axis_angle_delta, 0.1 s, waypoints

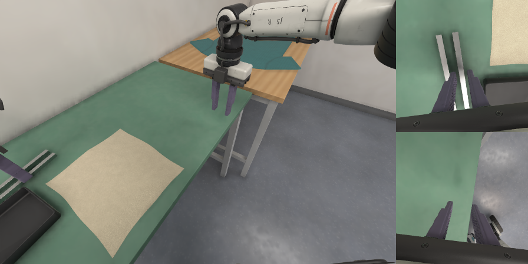R 582 -139 84, 0 0 -100, -66 -75 0, 40. L 428 463 26, 0 0 -100, -49 -87 0, 24. Base. Camera 149 -9 453, 67 -8 -74, -11 -99 0

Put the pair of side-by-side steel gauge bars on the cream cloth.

right position: 0.0 0.0 -0.1
left position: 0.3 0.4 0.7; rotation: -0.02 -0.08 -1.00 0.4; gripper: 5.8
base: 0.0 0.0 0.0
